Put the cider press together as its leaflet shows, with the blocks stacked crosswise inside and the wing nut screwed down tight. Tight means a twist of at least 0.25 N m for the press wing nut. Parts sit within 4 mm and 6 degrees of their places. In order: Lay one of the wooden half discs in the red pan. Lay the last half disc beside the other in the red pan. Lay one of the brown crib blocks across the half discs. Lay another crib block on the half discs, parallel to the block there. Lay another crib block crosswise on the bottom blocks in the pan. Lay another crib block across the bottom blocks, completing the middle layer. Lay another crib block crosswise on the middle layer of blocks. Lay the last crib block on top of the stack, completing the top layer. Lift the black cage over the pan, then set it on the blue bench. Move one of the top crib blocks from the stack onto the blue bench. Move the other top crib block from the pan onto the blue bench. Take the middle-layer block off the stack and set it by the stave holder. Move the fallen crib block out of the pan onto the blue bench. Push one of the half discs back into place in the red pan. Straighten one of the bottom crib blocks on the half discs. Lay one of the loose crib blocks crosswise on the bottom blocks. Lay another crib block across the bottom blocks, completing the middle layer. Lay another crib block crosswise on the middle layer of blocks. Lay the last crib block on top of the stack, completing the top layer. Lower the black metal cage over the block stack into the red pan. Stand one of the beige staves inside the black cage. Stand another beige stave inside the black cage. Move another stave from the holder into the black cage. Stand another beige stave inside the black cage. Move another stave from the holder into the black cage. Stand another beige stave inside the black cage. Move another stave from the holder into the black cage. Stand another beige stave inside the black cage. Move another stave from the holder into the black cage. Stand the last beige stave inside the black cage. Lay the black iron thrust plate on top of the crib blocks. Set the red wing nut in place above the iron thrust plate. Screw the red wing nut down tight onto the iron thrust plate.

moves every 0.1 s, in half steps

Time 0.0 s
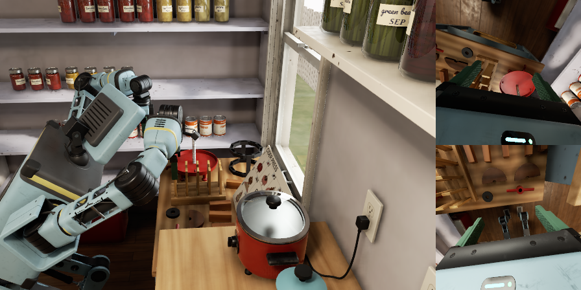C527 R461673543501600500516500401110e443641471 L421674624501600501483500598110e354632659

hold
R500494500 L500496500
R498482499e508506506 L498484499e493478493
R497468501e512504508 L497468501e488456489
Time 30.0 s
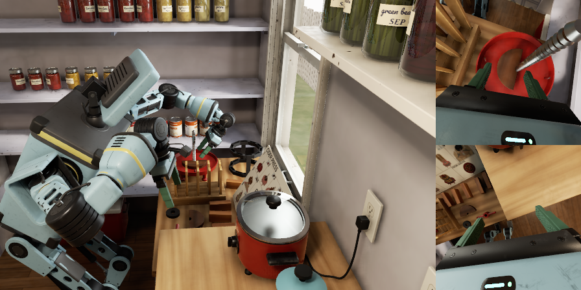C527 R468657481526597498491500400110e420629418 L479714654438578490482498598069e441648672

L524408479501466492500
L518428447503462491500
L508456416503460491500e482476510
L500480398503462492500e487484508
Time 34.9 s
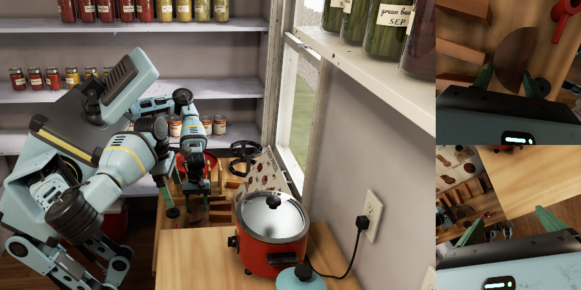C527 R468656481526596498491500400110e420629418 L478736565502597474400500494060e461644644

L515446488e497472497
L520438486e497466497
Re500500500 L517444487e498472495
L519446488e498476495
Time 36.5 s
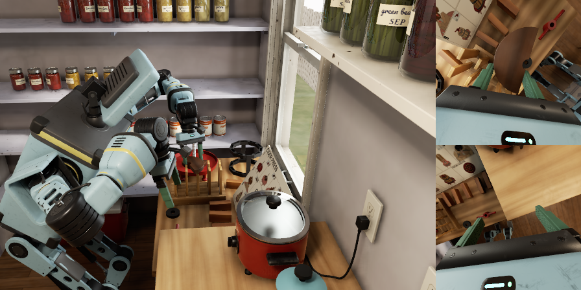C527 R468657481526597498491500400110e420629418 L474691590512596477411500454060e435632674

L458478596501466503500e414554570
L458486597499466502500
L458494597499468502500
L458498597502468501500
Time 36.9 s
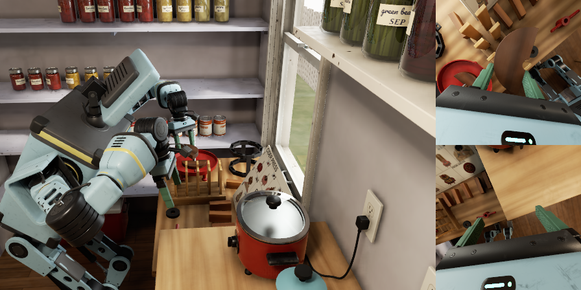C527 R468657481526597498491500400110e420629418 L465687611517596480425499433060e415644687

L457502599502468501500
L457508599502466501500
L458514597500466500500
L458526596499466502500
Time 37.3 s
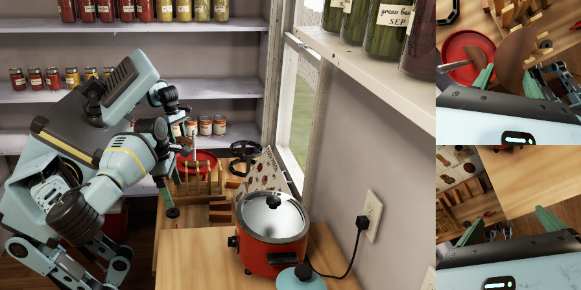C527 R468657481526597498491500400110e420629418 L457688632522596485444500417060e391656693

L459536594501466503500
L463548589502466501500
L465556583502466501500
L466566579500466500500e410540473
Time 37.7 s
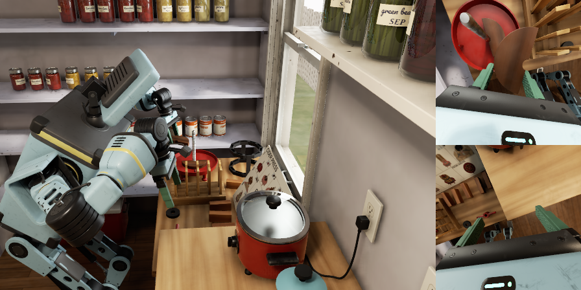C527 R468657481526597498491500400110e420629418 L450696649524597490464500407060e369666691

L467570575500466500500
L469572572502468501500
L469572570502468501500e436516471
L484570564500466500500e463518479
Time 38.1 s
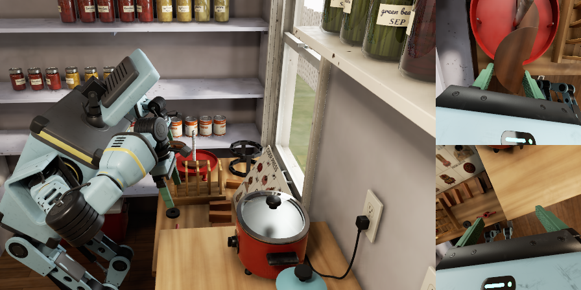C527 R468657481526597498491500400110e420629418 L442713667526597497491500400060e353671685

L504564554500466500500e492512493
L543552530502480501500e540496518
L576538507e581484535
L592524492e597478538
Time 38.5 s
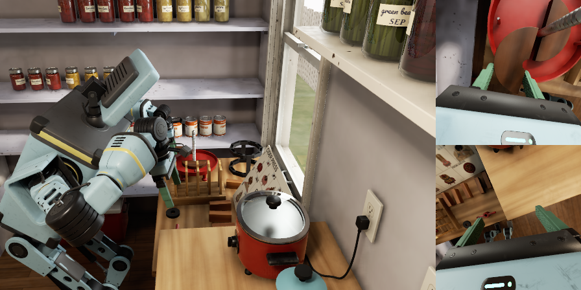C527 R468657481526597498491500400110e420629418 L450725674525597501506500400060e360671687

L586512485e595466531
L555504487501498498500e561468519
L525500494e529480508
L507500498e508492503
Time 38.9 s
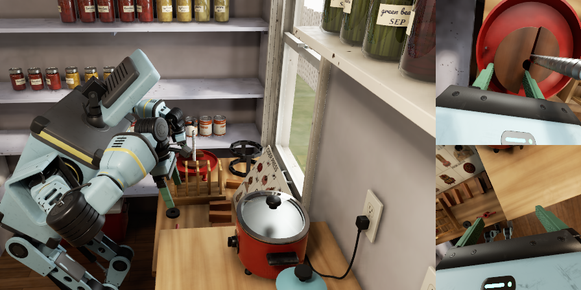C527 R469657481526597498491500400110e420629418 L463727672526597502507500400060e374665692

hold
L501500498
hold
hold
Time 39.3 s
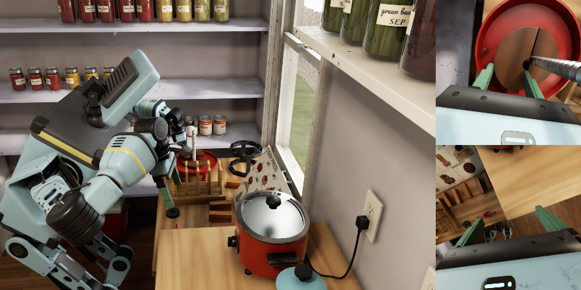C527 R468657481526597498491500400110e420629418 L463727672526597502507500400060e374665692

hold
L508516503502498501500
L513532505502496501500
L511530504
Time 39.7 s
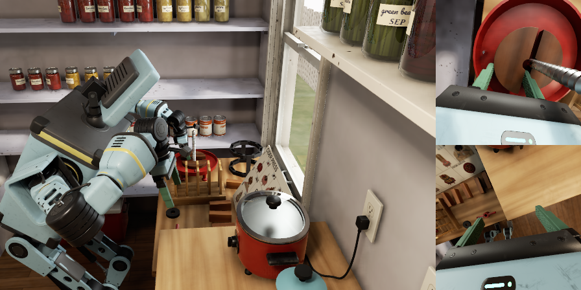C527 R468657481526597498491500400110e420629418 L465731672526597503509501400060e377664692

L504518501
hold
L500502500500500500510
L500500500500500500508
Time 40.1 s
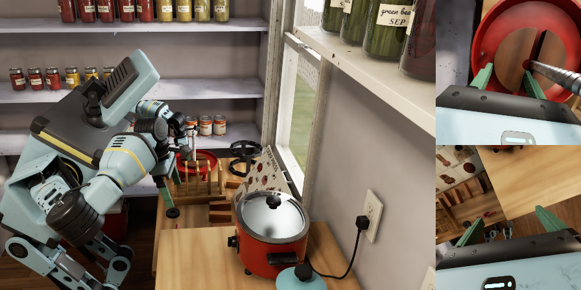C527 R468657481526597498491500400110e420629418 L465733672526597503508501400070e378663692

hold
hold
L500496500
L500474500
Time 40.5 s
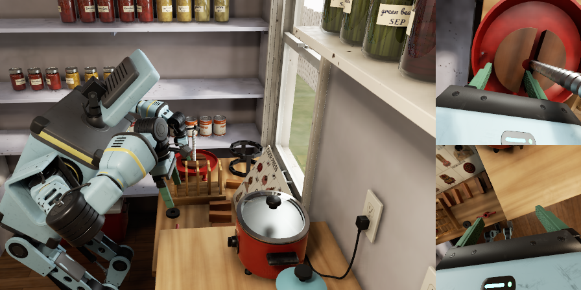C527 R468657481526597498491500400110e420629418 L465732672526597503509501400068e378663692

L499454502
L500462513
L500482525500500500460e492508497
L500496536500500500460e492508497
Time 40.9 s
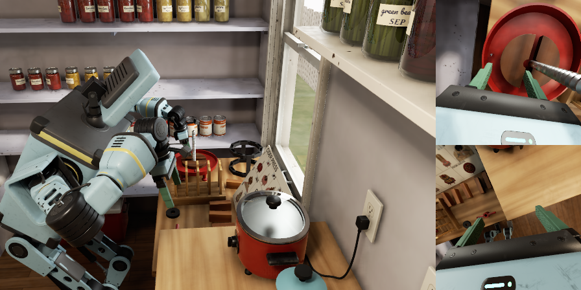C527 R468657481526597498491500400110e420629418 L465725676526597503509501400060e376664692

L501500540500500500460e490504499
L501504539500500500460e496504499
L500508532500500500468
L500506519
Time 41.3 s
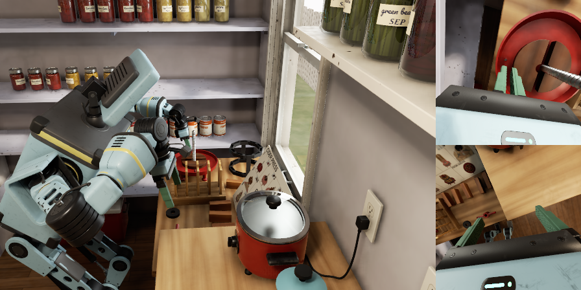C527 R468657481526597498491500400110e420629418 L465726683526597503509501400003e375665692

hold
hold
hold
L500520500
L498538499
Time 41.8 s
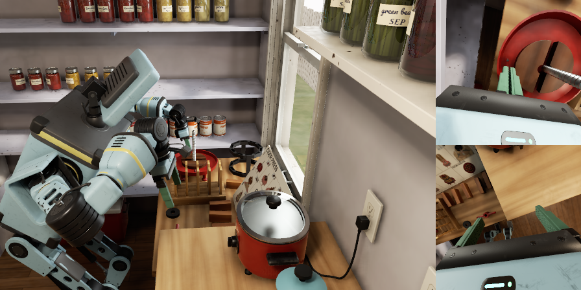C527 R468657481526597498491500400110e420629418 L465728684526597503508501400002e375665692

L500530494
L504512489
L505504485
L506502483
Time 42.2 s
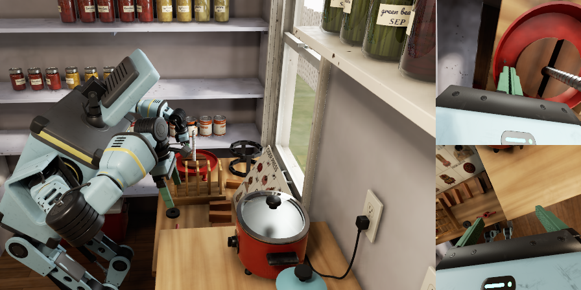C527 R468657481526597498491500400110e420629418 L466732682526597503508501400002e376664692

L505500485
L504500489
L500498500
L497494509
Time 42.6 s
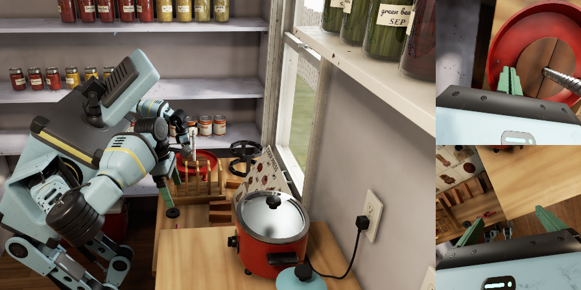C527 R468657481526597498491500400110e420629418 L466732680526597503508501400002e377663692

L496496511
L499498504
hold
hold
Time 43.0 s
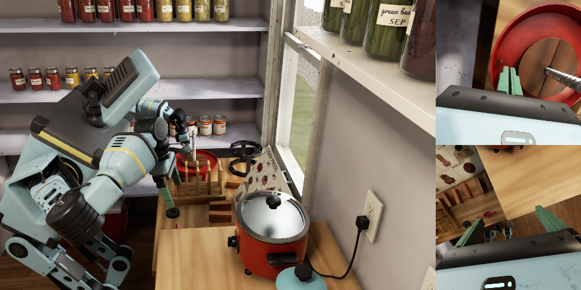C527 R468657481526597498491500400110e420629418 L466731681526597503508501400002e377664692

L498468499e488510498
L493436495e482514496
L478418484501502498500
L466414471
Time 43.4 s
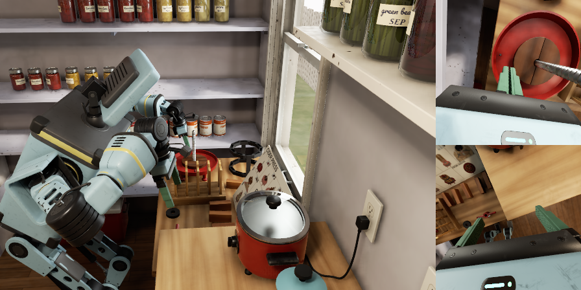C527 R468657481526597498491500400110e420629418 L463718679527596503508501400002e373666692

L459414465499502497500
L462416457499502497507e475510493
L474424440499504497500e496508499
L493438423501504498505e525496507
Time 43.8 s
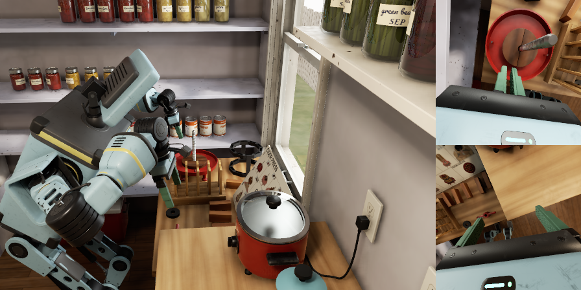C527 R468657481526597498491500400110e420630418 L456700668529596503506501400012e368667690

L512458411501502498500e553480512
L529478404501502498506e571468516
L538492403e588460514
L542498404499502497504
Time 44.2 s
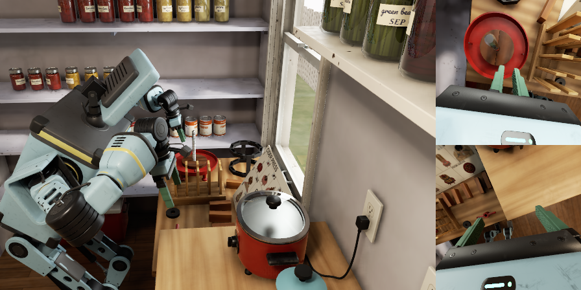C527 R468657481526597498491500400110e420629418 L462696648531595503505502400022e382661693

L542500404499504497500
L542500403499504497504
L542498403
L542498404501502498503
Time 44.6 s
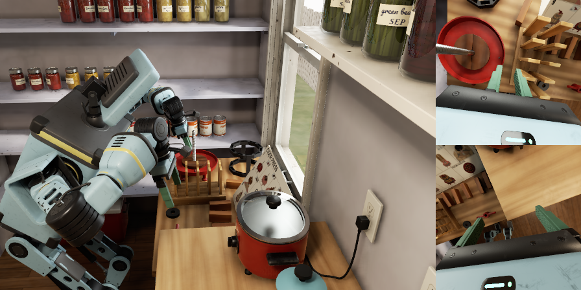C527 R468657481526597498491500400110e420629418 L469696629533594502503501400026e406650691

L542498404501502496500
L542500404499502496504e606456450
L544500405e601454440
L544498405499502497504
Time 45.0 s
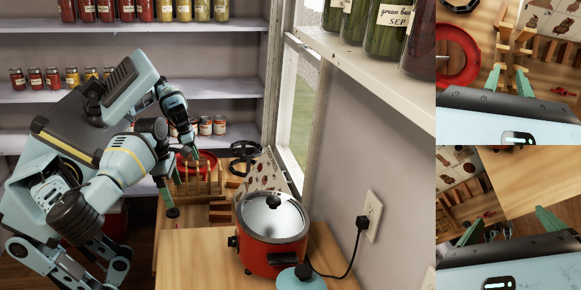C527 R468657481526597497491500400110e420629418 L479696606535594501501501400037e430640679

L542498404499502496500
L542498404499502496503
L542500404
L542500404501504498504e568484414
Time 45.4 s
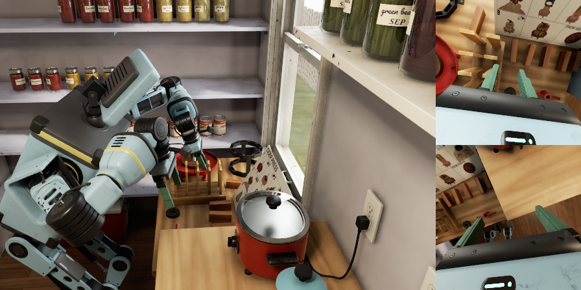C527 R468657481526597497491500400110e420629418 L488696585537593501500501400044e448636662

L541506406501504496500e561488411
L540516410499502496503e552500417
L535544423499502496500e544518428
L529570440499504496505e536532440
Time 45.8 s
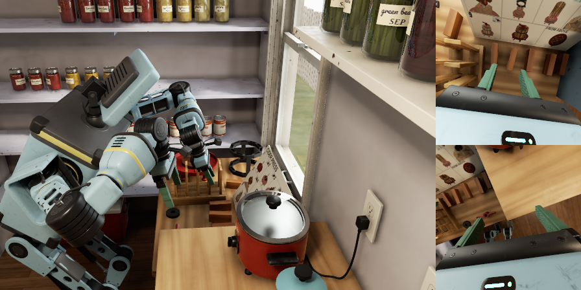C527 R468657481526597498491500400110e420629418 L495701568539592500498501400047e460636643

L518590466499504496500
L508596488499502496500
L502596501499502496500
L499584502e506544494
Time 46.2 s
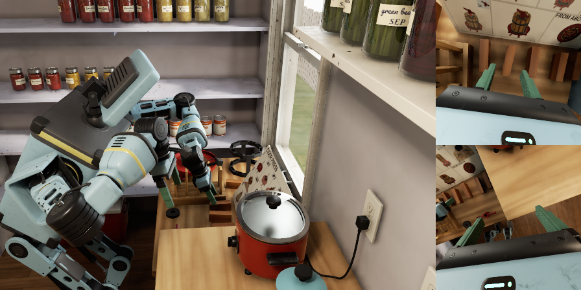C527 R468657481526597498491500400110e420629418 L497723563541591499496500400052e464647637

L500558500
L500532500501500498500
L499514502
hold
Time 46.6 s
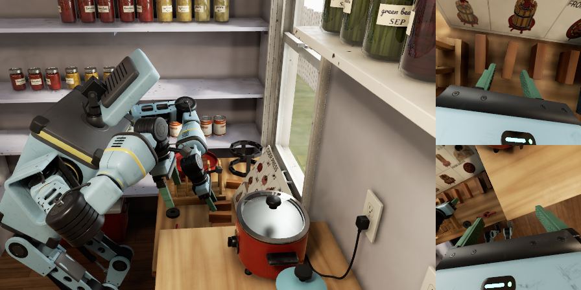C527 R468657481526597498491500400110e420629418 L497729563542591499496501400052e465652636

hold
hold
L503522499500502500500
L503546499498504499500
L503556499
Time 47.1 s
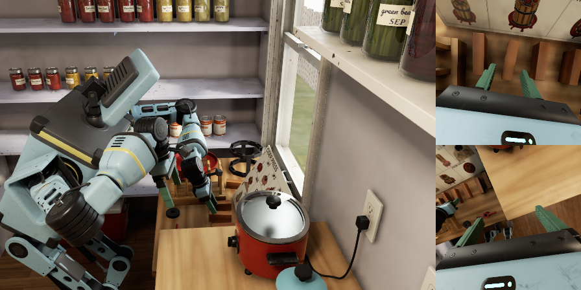C527 R468657481526597498491500400110e420629418 L497734563542591498494500400052e465655636

L502548501500502500500
L500536500e502514494
L500522500
L500508500
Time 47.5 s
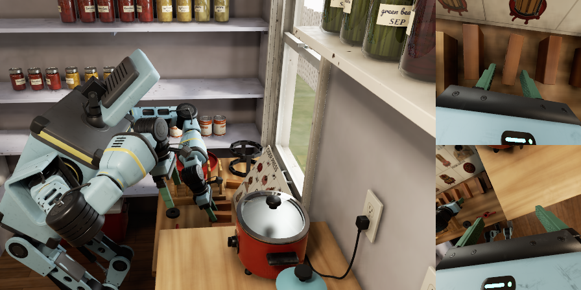C527 R468657481526597498491500400110e420629418 L498742563542591497493500400052e465659635

hold
hold
L500500500
L500500500500500500463
hold
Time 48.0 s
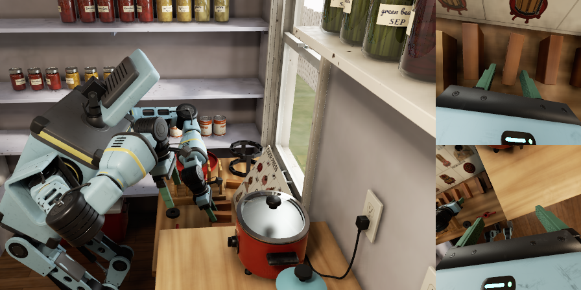C527 R468657481526597498491500400110e420629418 L497742563542591497493500400044e465659634

hold
hold
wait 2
L500496500
L500470500
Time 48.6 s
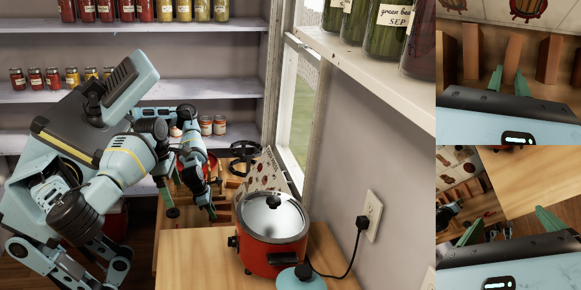C527 R468657481526597498491500400110e420629418 L497742563542591497493500400025e465659635

L501438498500502500500
L501412498500508500500e495446515
L499400497500516500500e490436522
L499394496498520499500e486436529
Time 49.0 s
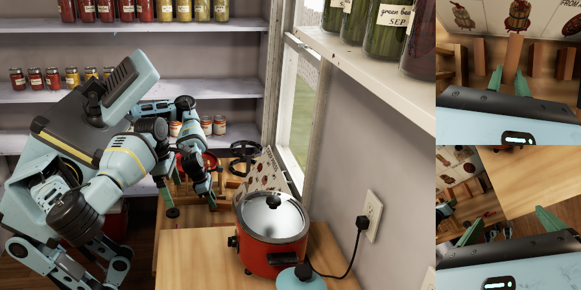C527 R468657481526597498491500400110e420629418 L498725563542591495487500401025e464649638

Re500500500 L499396496497522501500e483440526
L499394497499524502500e480446527
L500390500500524500500e477448528
L496402511500526500500e472452533
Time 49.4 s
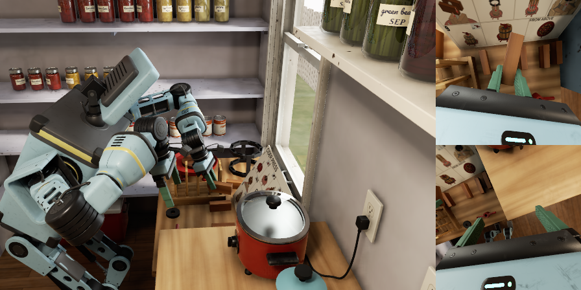C527 R468656481526597498491500400110e420629418 L497705562540591488472500404025e460637644

L495406528500528500500
L492418552498530499500
L488442576498530499500
L487468593498528499500
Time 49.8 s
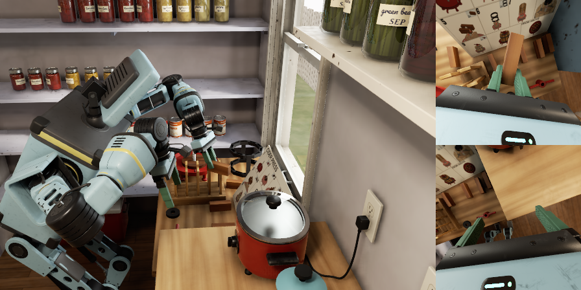C527 R468657481526597498491500400110e420630418 L496685573537591479451500413025e450632658

L485486598500526500500e431522584
L486498601500526500500e426528578
L486500601500524500500e422528572
L485502603500524500500
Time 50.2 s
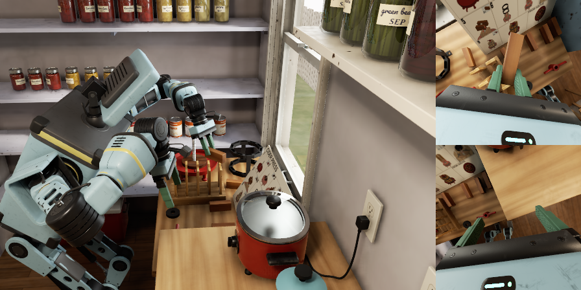C527 R468657481526597498491500400110e420629418 L493683595532591472435499424025e434638676

L485500603501524498500
L485500603501522498500
L485500603501522498500
L485500603500524500500
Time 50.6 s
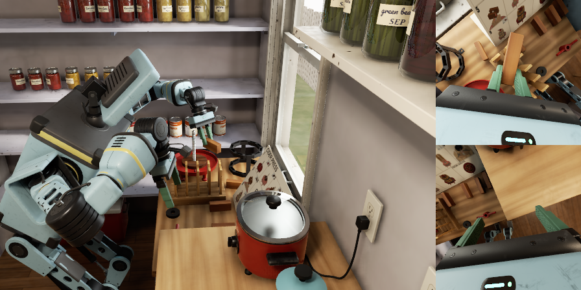C527 R468657481526597498491500400110e420629418 L490683617527590467423500436025e418645686

L485500603500524500500
L486500601501524498500
L485500603501524498500
L485500603501524498500
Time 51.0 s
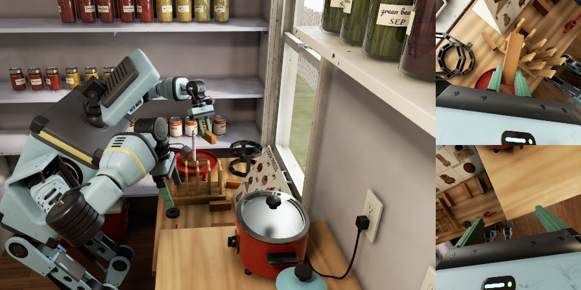C527 R468657481526597498491500400110e420629418 L487683639521590463413500451025e406650691

L485504603503524499500
L485516598503526499500
L485532590500528500500
L490560571500528500500
